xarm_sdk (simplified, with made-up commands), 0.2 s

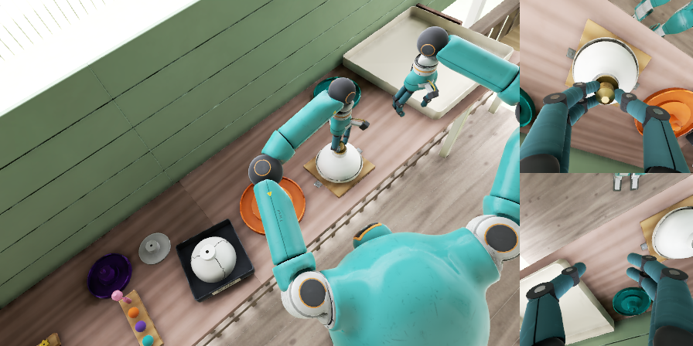R 477 -256 1203, 1 0 -100, 0 100 0, 59, tips 0 -39 146, 12 38 147, -12 37 147. L 472 -21 1128, -1 0 -100, -75 66 0, 17, tips 0 18 146, 12 -17 147, -12 -16 146. Base. Camera -166 259 2051, 56 0 -83, -24 -96 -16
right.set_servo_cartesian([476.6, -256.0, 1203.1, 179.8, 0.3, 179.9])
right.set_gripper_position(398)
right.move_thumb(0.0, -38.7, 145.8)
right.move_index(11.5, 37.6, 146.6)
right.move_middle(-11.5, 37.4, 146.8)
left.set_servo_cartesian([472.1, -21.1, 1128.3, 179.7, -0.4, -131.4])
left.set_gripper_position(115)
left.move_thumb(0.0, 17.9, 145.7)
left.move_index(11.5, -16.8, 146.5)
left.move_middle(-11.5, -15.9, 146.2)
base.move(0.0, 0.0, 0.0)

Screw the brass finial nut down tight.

right.set_servo_cartesian([476.6, -255.9, 1203.2, 179.8, 0.3, 180.0])
right.set_gripper_position(401)
right.move_thumb(0.0, -38.9, 145.8)
right.move_index(11.5, 37.4, 146.6)
right.move_middle(-11.5, 37.8, 146.8)
left.set_servo_cartesian([473.0, -21.7, 1129.3, 180.2, -0.3, -137.4])
left.set_gripper_position(14)
left.move_thumb(0.0, 1.0, 138.7)
left.move_index(11.5, -5.0, 142.4)
left.move_middle(-11.5, -5.2, 142.4)
